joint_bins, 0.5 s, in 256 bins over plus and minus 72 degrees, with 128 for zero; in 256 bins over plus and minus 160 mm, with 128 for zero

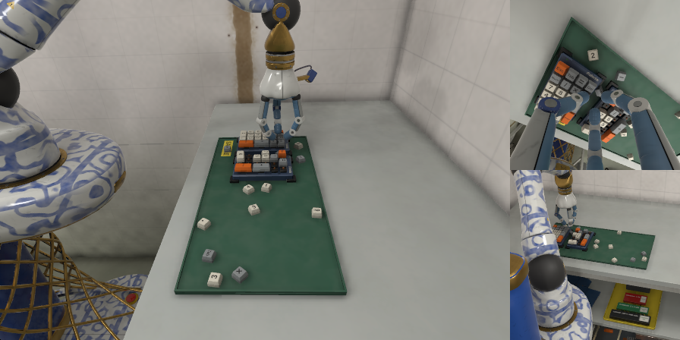R joints -35 46 -32 81 25 61 83, 584 137 70, 0 -1 -100, 9 -100 1, 22, tips 0 -19 147, 17 10 147, -17 9 147. Torso joints 498. Base. Camera 554 -497 372, -4 84 -54, 100 3 -3

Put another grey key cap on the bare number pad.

127 129 127 127 129 129 136 41 128 130 128 129 129 128 127 128 128 128 128 128 128
